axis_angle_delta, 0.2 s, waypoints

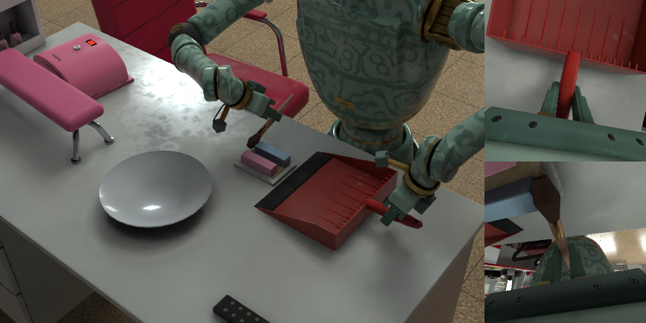R 385 -59 864, -67 20 -72, -12 -98 -17, 13. L 480 325 833, 0 -37 -93, -100 0 0, 22. Camera 1421 767 1849, -57 -51 -65, -64 76 -4

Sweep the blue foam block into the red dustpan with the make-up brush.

right position: 0.0 2.5 -0.2; rotation: 0.51 -0.52 -0.68 0.2; gripper: 0.0
left position: 0.0 -0.1 0.1; rotation: -0.98 -0.19 0.07 0.5; gripper: 0.0
